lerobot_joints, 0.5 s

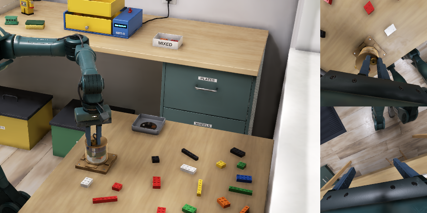R joints 97 64 -83 129 -79 98 -115, 341 -239 165, 0 0 -100, 0 100 0, 110. L joints 93 27 -93 79 -87 89 5, 538 134 103, 0 0 -100, -72 -69 0, 20. Torso joints 280. Base. Camera 1274 -1007 946, -36 81 -46, 90 43 5
{"right_j1.pos": 97.0, "right_j2.pos": 64.5, "right_j3.pos": -83.0, "right_j4.pos": 128.9, "right_j5.pos": -79.2, "right_j6.pos": 98.4, "right_j7.pos": -114.6, "right_grip.pos": 100, "left_j1.pos": 93.0, "left_j2.pos": 27.5, "left_j3.pos": -93.4, "left_j4.pos": 78.9, "left_j5.pos": -87.2, "left_j6.pos": 88.6, "left_j7.pos": 4.9, "left_grip.pos": 19, "t1.pos": 279.7, "forward.pos": 0.0, "left.pos": 0.0, "turn_left.pos": 0.0}

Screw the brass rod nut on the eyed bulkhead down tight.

{"right_j1.pos": 97.0, "right_j2.pos": 64.5, "right_j3.pos": -83.0, "right_j4.pos": 128.9, "right_j5.pos": -79.2, "right_j6.pos": 98.4, "right_j7.pos": -114.6, "right_grip.pos": 100, "left_j1.pos": 92.1, "left_j2.pos": 27.6, "left_j3.pos": -92.0, "left_j4.pos": 79.4, "left_j5.pos": -88.1, "left_j6.pos": 89.7, "left_j7.pos": -57.9, "left_grip.pos": 0, "t1.pos": 279.7, "forward.pos": -0.1, "left.pos": 0.1, "turn_left.pos": 0.0}
